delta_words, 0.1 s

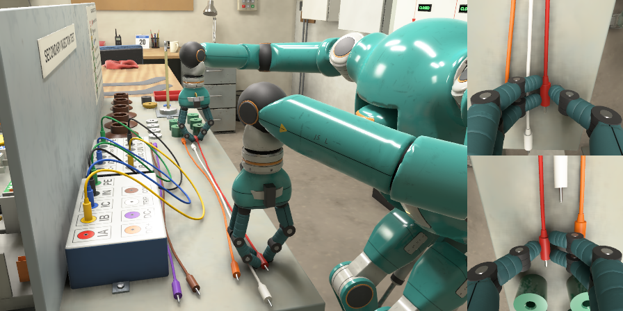R -107 373 1182, 2 100 0, -97 2 -23, 8, tips 0 -13 145, 12 12 146, -12 12 146. L 47 372 568, 2 100 0, 97 -2 24, 6, tips 0 12 146, 12 -11 147, -12 -11 147. Base. Camera 1189, 0 34 94, 100 -1 0

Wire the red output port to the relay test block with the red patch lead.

R right 1 tipaway 0 close 8t500503499i500498500m500498500 L close 6t500494498i500504499m500504498 B500500500
